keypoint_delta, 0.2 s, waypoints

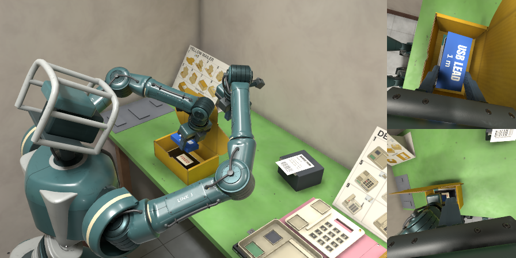R 111 701 1079, -7 90 42, 63 37 -69, 0. L -20 880 1169, -24 92 32, 80 0 60, 51. Base. Camera 1816, 0 57 82, 100 0 0

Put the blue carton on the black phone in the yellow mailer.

R500500500497498503503501497 L500516502495500496505500504 B500500500
